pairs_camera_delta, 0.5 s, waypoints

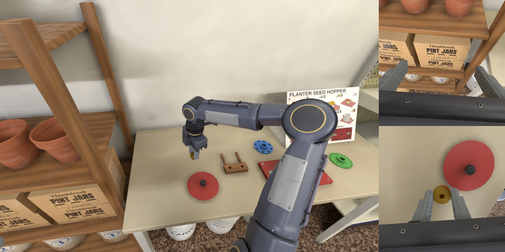R 19 114 709, 0 77 64, 49 56 -67, 29. L -459 251 342, -17 -8 98, 98 -8 17, 110. Base. Camera 1549, 0 -77 -64

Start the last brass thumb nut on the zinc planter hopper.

R: position x=+201 y=-3 z=-9 rotation rx=+0.0 ry=-14.2 rz=-12.1 grip=-29 | L: position x=+0 y=+0 z=+0 rotation rx=+0.1 ry=-0.1 rz=+0.0 | base forward=+0 left=+0 turn_left=+0.0
